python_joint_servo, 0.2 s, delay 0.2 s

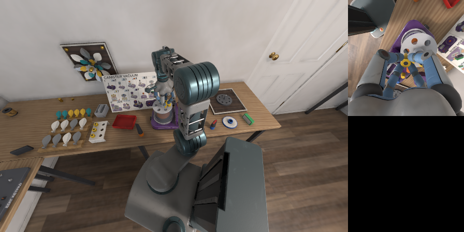R joints 115 -70 -2 112 0 71 30, 204 -368 266, -1 0 -100, 25 -97 0, 22, tips 0 -20 157, 19 0 158, 0 21 157, -21 0 157. Torso joints 573. Base. Head -69 52. Camera -33 93 778, 22 -57 -79, -93 -36 0
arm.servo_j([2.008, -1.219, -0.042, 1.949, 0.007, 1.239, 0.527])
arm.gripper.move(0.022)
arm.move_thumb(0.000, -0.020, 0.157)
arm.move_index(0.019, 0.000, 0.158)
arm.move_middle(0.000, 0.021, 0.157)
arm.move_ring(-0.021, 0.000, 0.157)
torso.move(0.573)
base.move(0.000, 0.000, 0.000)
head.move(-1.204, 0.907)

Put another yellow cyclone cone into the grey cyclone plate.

arm.servo_j([2.008, -1.222, -0.039, 1.960, 0.010, 1.225, 0.527])
arm.gripper.move(0.007)
arm.move_thumb(0.000, -0.011, 0.153)
arm.move_index(0.003, 0.000, 0.149)
arm.move_middle(0.000, 0.006, 0.150)
arm.move_ring(-0.006, 0.000, 0.150)
